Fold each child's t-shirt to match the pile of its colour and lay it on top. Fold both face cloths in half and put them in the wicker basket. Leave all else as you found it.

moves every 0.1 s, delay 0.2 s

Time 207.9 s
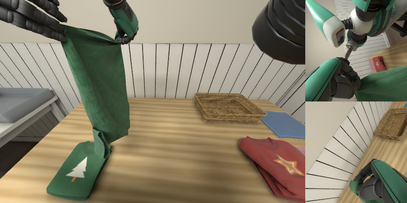C535 R467504367441545567579546540000t505554618i518547622m504560628r488548621l473551609e541497281 L454504302566558547442500581000t517451621i518438627m504449624r487451622l473449609e378536257 E500529

hold
hold
hold
hold
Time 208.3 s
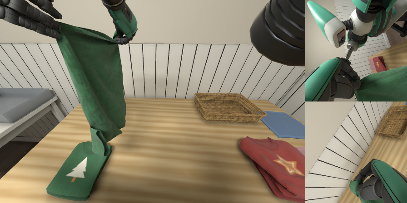C535 R466504367440544567579546540000t505554618i518547622m504560628r488548621l473551609e541498281 L454504302566558547442500582000t517451621i518438627m504449624r487451622l473449609e378536258 E500529

hold
hold
hold
R501504500 L501503499
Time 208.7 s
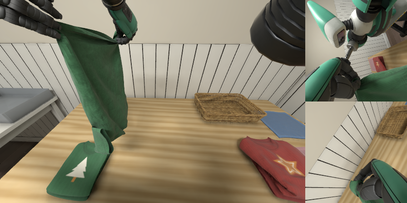C535 R466504367440544567579546540000t505554618i518547622m504560628r488548621l473551609e541498281 L454504302566558547442500581000t517451621i518438627m504449624r487451622l473449609e378536258 E500529

R502508500499500500500e504506506 L502508499
R503512500499500499500e505510509 L502512499499500501500
R503514500499500499500e507511509 L503513499
R504516500499500499500e508511509 L504515499499500501500
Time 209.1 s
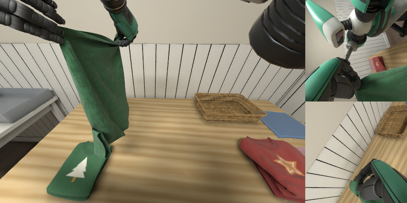C535 R467507367441546566580546539000t505554618i518547622m504560628r488548621l473551609e543500283 L454507302566558547442500581000t517451621i518438627m504449624r487451622l473449609e378537256 E500529

R504516499499500499500e508509507 L504516499
R504517499499500499500 L504518499500500501500
R505517499 L505517498499500501500
R507517499499500498500 L507517498499500502500
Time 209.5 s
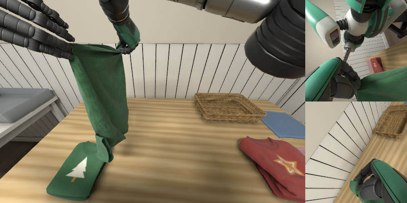C535 R469515367441548566580546539000t505554618i518547622m504560628r488548621l473551609e546503286 L456514302565560547442500581000t517451621i518438627m504449624r487451622l473449609e376539253 E500529

R509518499498500498500 L509517498499500502500
R511518498498500498500 L511518498
R513518498498500498500 L513518498499499501500
R515518498 L516519497499499502500e499500497
